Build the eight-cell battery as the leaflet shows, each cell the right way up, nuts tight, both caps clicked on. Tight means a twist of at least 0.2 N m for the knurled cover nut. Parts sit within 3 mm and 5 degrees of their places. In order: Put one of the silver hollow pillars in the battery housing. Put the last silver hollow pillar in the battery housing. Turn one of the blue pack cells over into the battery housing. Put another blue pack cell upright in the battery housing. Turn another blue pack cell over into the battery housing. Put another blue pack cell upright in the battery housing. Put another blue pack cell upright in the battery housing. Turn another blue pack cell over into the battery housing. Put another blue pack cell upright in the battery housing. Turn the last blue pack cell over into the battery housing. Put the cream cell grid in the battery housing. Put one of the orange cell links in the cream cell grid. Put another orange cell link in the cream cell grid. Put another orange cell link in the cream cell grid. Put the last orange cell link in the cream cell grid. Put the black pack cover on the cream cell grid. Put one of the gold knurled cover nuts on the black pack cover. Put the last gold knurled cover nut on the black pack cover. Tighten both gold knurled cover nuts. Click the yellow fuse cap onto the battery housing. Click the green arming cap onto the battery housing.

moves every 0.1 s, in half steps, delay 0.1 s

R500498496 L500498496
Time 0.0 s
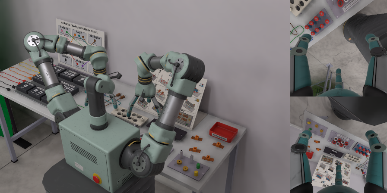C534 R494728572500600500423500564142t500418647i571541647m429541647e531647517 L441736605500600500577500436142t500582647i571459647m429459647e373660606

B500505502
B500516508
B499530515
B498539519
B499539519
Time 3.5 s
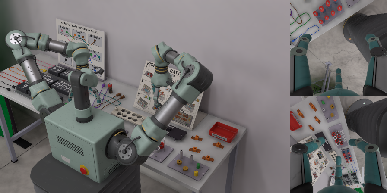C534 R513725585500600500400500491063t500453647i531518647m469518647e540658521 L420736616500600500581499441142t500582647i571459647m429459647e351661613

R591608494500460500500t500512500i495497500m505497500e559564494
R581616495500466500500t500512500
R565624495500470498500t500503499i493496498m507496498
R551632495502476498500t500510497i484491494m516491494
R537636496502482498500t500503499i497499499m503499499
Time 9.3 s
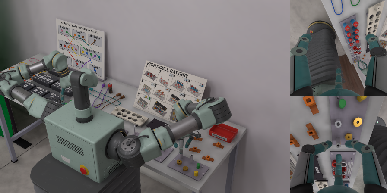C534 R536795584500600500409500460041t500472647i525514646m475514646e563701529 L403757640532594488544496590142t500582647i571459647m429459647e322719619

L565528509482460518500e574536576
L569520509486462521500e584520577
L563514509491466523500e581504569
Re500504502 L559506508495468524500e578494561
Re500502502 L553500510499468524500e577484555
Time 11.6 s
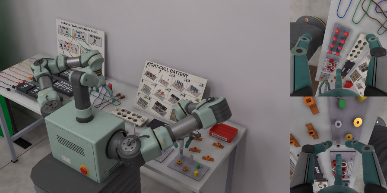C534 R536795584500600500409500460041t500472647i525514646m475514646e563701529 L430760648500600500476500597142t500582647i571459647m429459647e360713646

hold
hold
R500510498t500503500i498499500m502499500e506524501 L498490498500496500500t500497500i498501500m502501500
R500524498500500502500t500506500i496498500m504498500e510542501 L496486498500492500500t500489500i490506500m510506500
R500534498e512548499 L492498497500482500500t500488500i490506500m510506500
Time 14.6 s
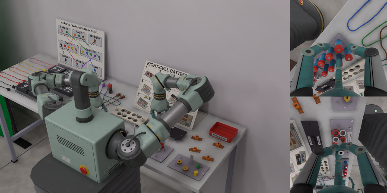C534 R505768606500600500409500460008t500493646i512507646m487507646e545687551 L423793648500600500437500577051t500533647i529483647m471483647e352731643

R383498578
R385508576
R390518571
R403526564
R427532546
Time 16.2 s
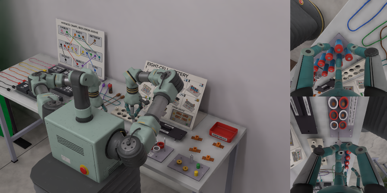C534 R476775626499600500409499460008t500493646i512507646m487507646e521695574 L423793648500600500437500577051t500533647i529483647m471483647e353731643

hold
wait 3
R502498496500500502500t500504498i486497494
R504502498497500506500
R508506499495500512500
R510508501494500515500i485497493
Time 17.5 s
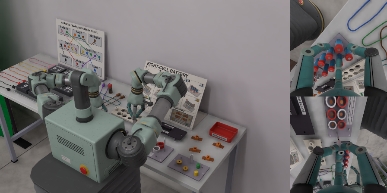C534 R478777627489599496409488460008t500493645i512508646m487507646e525701574 L423793648500600500437500577051t500533647i529483647m471483647e353731643

R500516496
Rt500503499
hold
R500500498
hold
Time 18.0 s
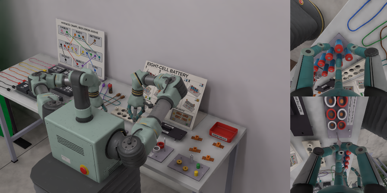C534 R478780627489599495409488460008t500493646i512507646m487507646e525702574 L423793648500600500437500577051t500533647i529483647m471483647e353731643

hold
hold
R500510496m516496492
R500524496
R500548496
R500566496
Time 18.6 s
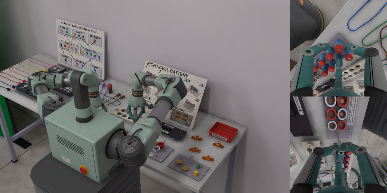C534 R478782627489599496409488460008t500493646i512507646m487507646e525705575 L423793648500600500437500577051t500533647i529483647m471483647e353731643

R500578496
R500582496
R500570498
R500554496
R500536498
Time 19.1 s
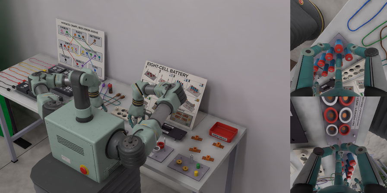C534 R478797627489599495409488460008t500493646i512507646m487507646e525713576 L423793648500600500437500577051t500533647i529483647m471483647e353731643

R500524496t500502499
R500514496
hold
hold
Ri489497495m512497494
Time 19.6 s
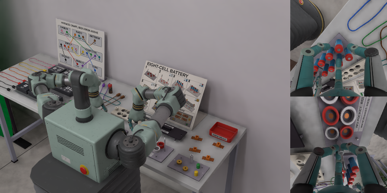C534 R478802627489599496409488460009t500493646i513507646m487508646e524717577 L423793648500600500437500577051t500533647i529483647m471483647e353731643

R500498498t500501500i496499499m504499499
Rt500499500i501500500m499500500
R500496498t500498500i502501500m498501500
R502486496t500496500i503502500m497502500
R504472496t500495500i503503500m497502500
R506450499t500484500i510507500m490506500
R508432499t500483500i510506500m490506500
R508420499i507504500m493504500
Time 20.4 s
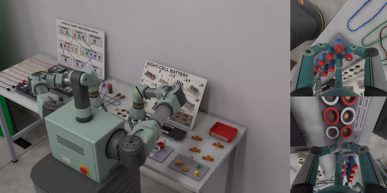C534 R478797627489599496409488460027t500482646i520512646m480511646e525713576 L423793648500600500437500577051t500533647i529483647m471483647e353731643

R515416496
R537424478500500498500
R563436457502500496500
R590454433
R603470421502500496500
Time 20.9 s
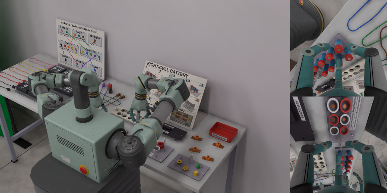C534 R484784625490599496409489460041t500472646i524515646m475514646e529704572 L423793648500600500437500577051t500533647i529483647m471483647e353731643

R610484415501500494500
R610490413501500494500
R610496411501500494500
R610500411503498494500
R610506411503498494500e567488403
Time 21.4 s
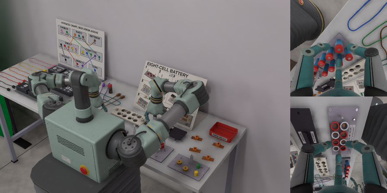C534 R505780609493600498409493460041t500472646i524515646m475514646e547698554 L423793648500600500437500577051t500533647i529483647m471483647e352731643

R610510411503500494500
R608516411501500494500
R608520413501500494500
R606526415501500494500
R604534417
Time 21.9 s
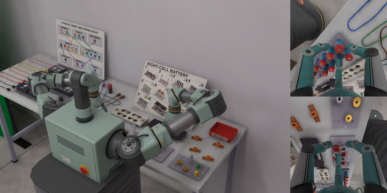C534 R528783591497600500409497459041t500472646i524515646m475514646e560697533 L423793648500600500437500577051t500533647i529483647m471483647e352731643

R595546422500500496500
R582554432
R557554452e523548452
R535544472500500498500e515542475
R516528486e509530489
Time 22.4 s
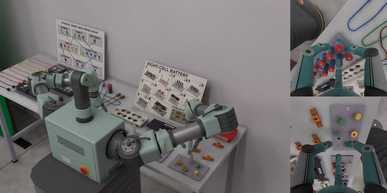C534 R546792577499600500409499459041t500472646i524515646m475514646e568703516 L423793648500600500437500577051t500533647i529483647m471483647e352731643

hold
hold
hold
hold
hold
hold
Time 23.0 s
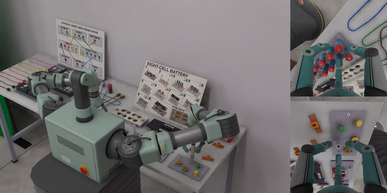C534 R549796575500600500409500459041t500472646i524515646m475514646e569707514 L423793648500600500437500577051t500533647i529483647m471483647e352730643

hold
R498498500
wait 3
R498508498t500503500i497498500m503499500
R498520498i496497500m504498500
R498528498t500504500
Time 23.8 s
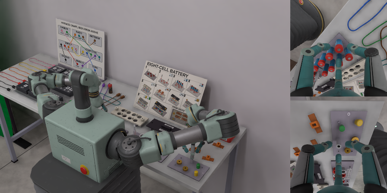C534 R548797575500600500409500459038t500473646i523514646m476514646e569707514 L423793648500600500437500577051t500533647i529483647m471483647e352730643

R498530498t500503500i496498500m504498500
R498522496t500503500i496498500m504498500
Rt500503500i496498500
Rt500503500i496498500m504498500
Rt500503500i496498500m504498500
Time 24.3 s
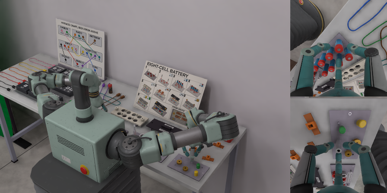C534 R548801575500600500409500459025t500479646i517510646m482511646e569710516 L423793648500600500437500577051t500533647i529483647m471483647e352730643

R500498498t500503500i496498500m504498500
Rt500503500i496497500m504498500
Rt500504501i496497500m504498500
Ri496497500m504497500
Rt500504500i496498500m504497500
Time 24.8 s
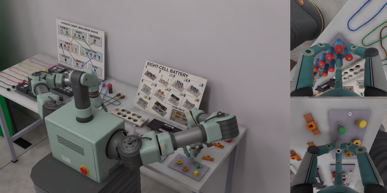C534 R548801575500600500409500459015t500483647i512507647m487508646e569710516 L423793648500600500437500577051t500533647i529483647m471483647e352730643

R498496498t500505500i498499500m504497500
R498486498t500504498i496498497m504498497
R498474500t500507496i491494494m508495494
R494452503t500510495i487492492m512493492
R483434510t500509495
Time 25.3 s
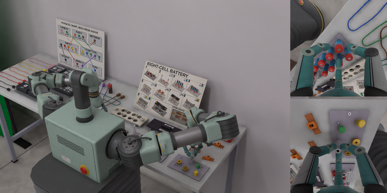C534 R548799575500600500409500459010t500485646i510506646m489507646e569709515 L423793648500600500437500577051t500533647i529483647m471483647e352730643

R461418524
R440412538
R422414550i490493494
R414418555
R407426560e457452582
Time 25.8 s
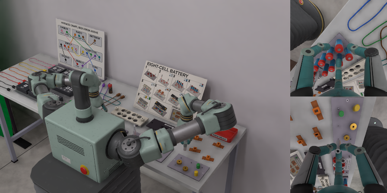C534 R538783582500600500409500459010t500485646i510506646m489507646e566701520 L423793648500600500437500577051t500533647i529483647m471483647e352730643

R403434560
R405450560
R412466555
R433490541
R457508526
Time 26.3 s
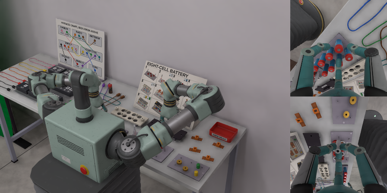C534 R520773595500600500409500459010t500485646i510506646m489507646e557693536 L423793648500600500437500577051t500533647i529483647m471483647e352731643

R479512510
hold
R498500498
hold
hold
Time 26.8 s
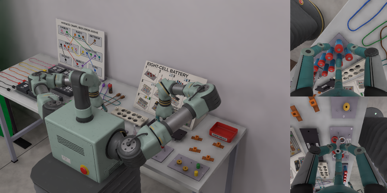C534 R516774597500600500409500459010t500485646i510506646m489507646e555694542 L423793648500600500437500577051t500533647i529483647m471483647e352731643

hold
hold
Rt500509496i490492494
hold
hold
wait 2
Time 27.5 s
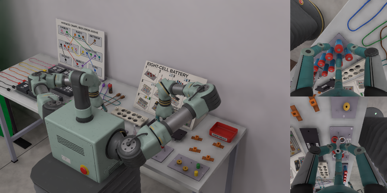C534 R516774597500600500409500459010t500485646i510506646m490506645e555694542 L423793648500600500437500577051t500533647i529483647m471483647e352731643

R502498496m510494495
hold
hold
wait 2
R498500496500500498500
R496504496501500494500
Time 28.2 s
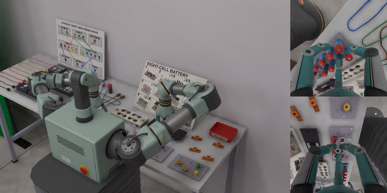C534 R516774597500600500409500459010t500485646i510506646m490506646e555694542 L423793648500600500437500577051t500533647i529483647m471483647e352731643

R496508496501500492500
R496508498501500492500
R498510498
R498512496
R500516496
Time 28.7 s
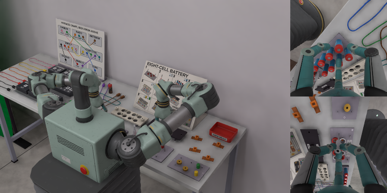C534 R515776597504600500409504459010t500485646i510506646m490506646e553694544 L423793648500600500437500577051t500533647i529483647m471483647e352731643

R500516496
R500512496
hold
hold
hold
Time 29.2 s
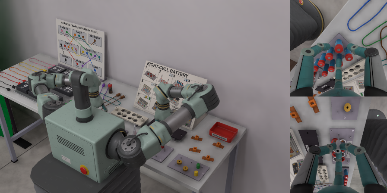C534 R515779597504600500409504459010t500485646i510506646m490506646e554695544 L423793648500600500437500577051t500533647i529483647m471483647e352731643

R500510498 L500508498t500496500i496502500m504502500
R500524498 L500520498t500495500i495503500m505503500
R500548498 L502532498498502500500t500495500
R500566498 L502532498t500495500i495503500m505503500
R500580496 L500524498t500495500i495503500m505503500
R500582496502500500500 Lt500495500m505503500
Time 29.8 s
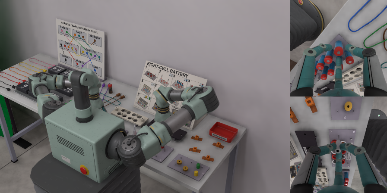C534 R515786597504600500409504459010t500485646i510506646m490506646e554700546 L423798648500600499437500578039t500528647i524486647m476486647e353733643

R498570496 Lt500495500i495503500m505503500
R498554496 L500498496t500495500i495503500m505503500
R498538498e497524512 Lt500495500i495503500m505503500
R500526498 Lt500495500i495503500m505503500
R500514498t500510495i491491494m509493494 Lt500499500i498501499m502501499
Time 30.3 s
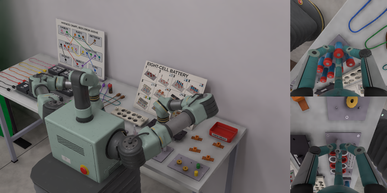C534 R515800597504600501409504459010t500485646i510506646m490506646e555709549 L423799648500600499437501578024t500520647i517490647m483490647e353733642

Lt500496498i494504497m506504497
Lt500492496i489506494m511506494
Lt500490495i487507493m514508493
Lm513507493
hold
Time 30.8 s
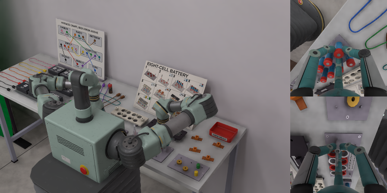C534 R515801597504600501409504459010t500485646i511505646m490506645e554710549 L423800648500600499437501578021t500519646i516491646m484491647e353733643

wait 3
L502494498
hold
hold
L500496498
Ri490493493m508494495
hold
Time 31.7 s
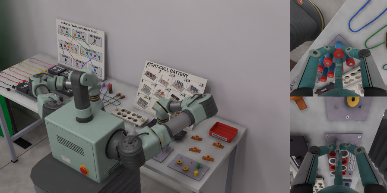C534 R515801597504600501409504459010t500485646i511505646m490506645e554710550 L423799648500600499437501578021t500519646i516491646m484491647e353733643

hold
Rt500505498i495496498m505497498 L500484498t500487494i483510490m518510490
R500498496t500499500i500500501m501500500 L500468498t500485493i481511489m520512488
Rt500498500i501500500m499501500 L500438498500500498500
R500496496t500497500i502501500m498501500 L502412496497500494500t500487494i484509491m517510490
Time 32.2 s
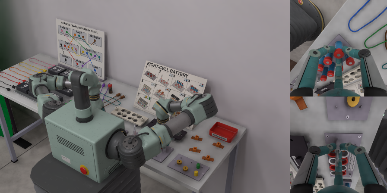C534 R515801597504600501409504459012t500484646i511506646m489507646e554710549 L423797648500600499437501578020t500518646i515491646m484491646e353732643

R500486498t500497500i503502500m496502500 L511388493490500485500t500486493i482510489m519511488e486456497
R498470498t500492500i509505500m492504500 L521376488481500474500t500485493i481511489m520512488
R498450498t500485500i516509500m485508500 L534386482472500463500
R496432496i514509500m486508501 L549404477467500454500
R496422496m489506501 L561428472463500450500
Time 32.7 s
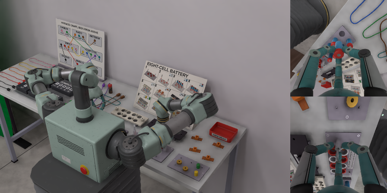C534 R515797597504600501409504459035t500472647i522512646m479512646e554706548 L427775646515598488439519577020t500519646i515491646m484491646e348725641

R496418496502500502500 L572444470461500448500
R500420498512504517500 L580456466462500446500
R502426496522506535500i501501500 L584464463462500446500
R505434494531508550500 L591470460462498446500
R505446494536510556500 L595474456461498448500
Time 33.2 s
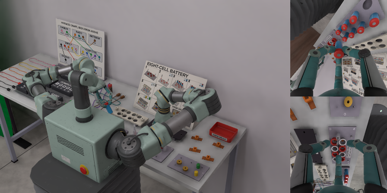C534 R514782597497600506408499461050t500467646i528516646m471516647e558700541 L441766640546582466452555568020t500519646i515491646m484491646e348729640

R505454494538510560500 L597480454461498448500
R502460496538510562500 L599484454461500448500
R502462498538510562500e538582389 L599486454462500446500
R502466500537510564500 L602486453462498446500
R500468500537508564500 L604488451462498446500
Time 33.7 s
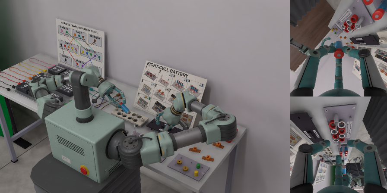C534 R514772598455583534413468463051t500467646i529517646m471516647e571717512 L464760630572544446481587546020t500519646i515491646m484491646e355744642

R500468500535508564500 L606490449461498448500
R500470502535508564500 L607492445465498452500
R498470504535506566500 L601494444470498461500
R495472506535506566500 L582496450481500474500
R491472507533504566500 L558496462
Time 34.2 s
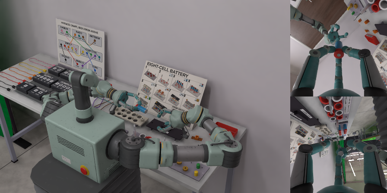C534 R513766599430549552429444457051t500467646i529517646m471516647e572733500 L484758621580507441509596525020t500519646i515491646m484491646e368762640

R487472511531504564500 L531496477
R478472514528502557500
R474474517522500543500
R472480519513500526500
R478486514 L498498498
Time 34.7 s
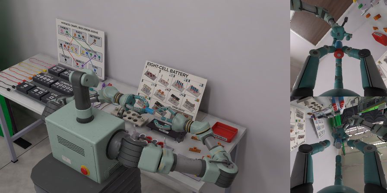C534 R509759602419504559456430444051t500467646i529517646m471516647e566755498 L491757616580500441515597520020t500519646i515491646m484491646e375767639

hold
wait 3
L498496498
hold
R494498499
hold
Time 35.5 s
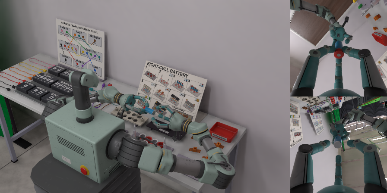C534 R508758603419500559458429443051t500467646i529517646m471516647e566756499 L492758616580500441515597520020t500519646i515491646m484491646e375767639

hold
hold
hold
R494498503t500505500i496498500m505498500
R487498509
R478498516500502502500i496498500m505498500
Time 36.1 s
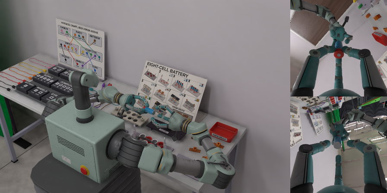C534 R507758604419500559458429443047t500469646i527516646m473516647e566757499 L491757616580500441515597520020t500519646i515491646m484491646e375767639

R472498521t500505500i496498500m504497500
R472498521i496498500m504497500
R476498518t500505500i496498500m504497500 Lt500484492i481509489
R485498510502500500500t500505500i496497500m505497500
Ri496497500m505497500
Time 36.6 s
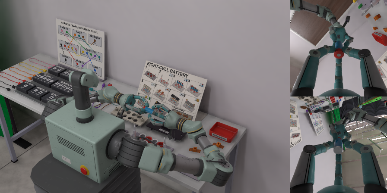C534 R502758608420499560459429443033t500476646i522513646m479512647e565758504 L491757616580500441515597520020t500518646i515491646m484491646e375767639

Rt500505500i496497500m505497500
Rt500505500i496498500m505497500
Ri496498500m501500500
Rt500499500i496498500
Rt500504498i496498498m506496497
Rt500510496i490494495m514491493
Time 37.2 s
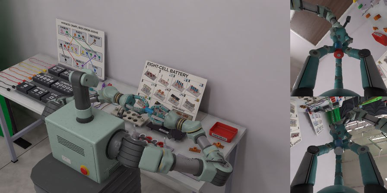C534 R502758608420499560459429443024t500480647i517510647m483510647e565759504 L491757616580500441515597520020t500518646i515491646m484491646e375767639

Rt500513494i487492492m517490491
hold
Lt500492497i490505496m511506495
Rt500511495 L498498500t500499500i499500500m501500500
Lt500502500i501499500m499499500
Lt500503500i502499500m498499500
R503498494 L492496503t500504499i503498499m497499499
R509496489 L483496510t500508500i507496500m492496500
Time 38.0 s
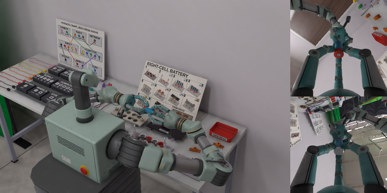C534 R502758608420499560459429443020t500482646i516509646m485509647e565759504 L491758616580500441515597520025t500521646i517490647m483490647e375767639

R518498484496500496500 L463498522504498502500t500512500i512493500m489493500
R524502480491502487500 L442504536509500511500t500509500i510495500
R520510486481500474500 L426510548518500522500t500505500
R506516497470500459500 L416516555526500537500
R491522509461500448500 L416522555533500546500
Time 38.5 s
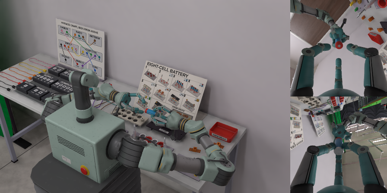C534 R505760606420509559453429447020t500482646i516509646m485509647e568750502 L482759622580509441508596526050t500533646i529484646m472483647e365759641

R482524518456500441500 L418524555539500552500
R475526525454500439500m514490492 L420526552540500555500
R473528527455500437500 L422528550540500557500
R471530531455500435500 L424530548540500557500
R468532533455500435500 L427532546540500557500
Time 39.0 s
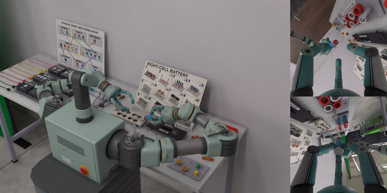C534 R501766609431552550429439465020t500482646i516509646m485509647e570725516 L467765633571548448478585548051t500533646i529484646m471483647e358743643

R466534535455502435500 L429534547542500557500
R464538536455502435500 L431536545542500557500
R460542538455502435500e368396661 L431538545542500557500
R458546540455500437500e346420662 L431540545540500557500
R453554541456500439500t500513494i485491492m516489490 L429542545540498557500
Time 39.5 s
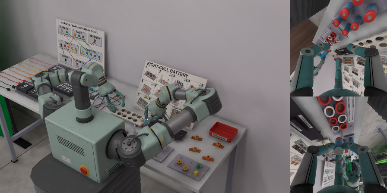C534 R495776616463589526407468480020t500482646i516509646m484509647e553697546 L452774643544583467450553568051t500533646i529484646m471483647e357732645

R451564543460500443500t500514493i484490491m518488489 L427548546542498557500
R456566535468500456500t500516492i482489489m520487487 L427554546539500552500
R467558525481500472500 L429562545535500546500
R483540510t500511495i488492493m514490492 L440562536526500535500
R492522501 L459552524
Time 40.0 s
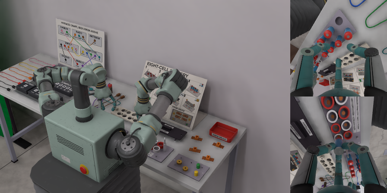C534 R488789624497600501401498485020t500482646i516509646m485509646e523694573 L436786654510599493437512577051t500533646i529484646m471483647e360726646

L477536512
L489518505504500504500
hold
hold
hold
